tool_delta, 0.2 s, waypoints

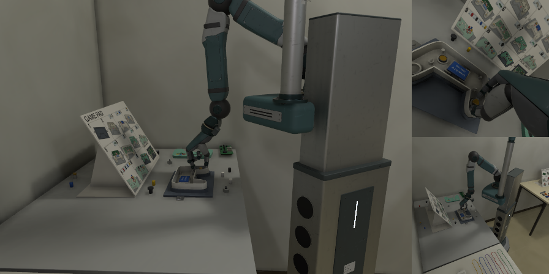R -25 361 1034, 18 98 -2, -95 18 24, 12, tips 16 28 124, 16 65 126, 7 45 64. Base. Camera 1178, 0 23 97, 100 1 0

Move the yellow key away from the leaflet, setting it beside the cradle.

R500500500500500500501t500500500i500501500m500499503
